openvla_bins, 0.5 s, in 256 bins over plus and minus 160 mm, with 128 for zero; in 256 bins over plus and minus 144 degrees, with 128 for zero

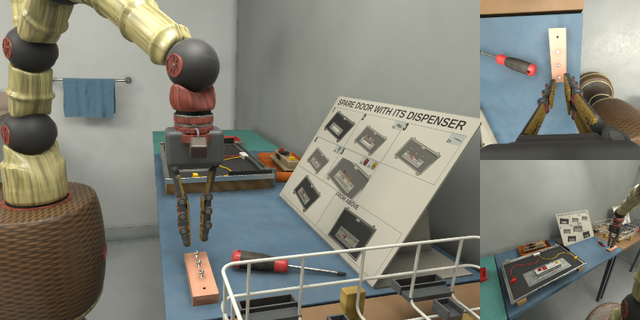R -79 124 624, -2 97 25, -97 4 -24, 18. Camera 301, 2 -97 -25

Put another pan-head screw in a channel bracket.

129 144 133 128 128 128 35
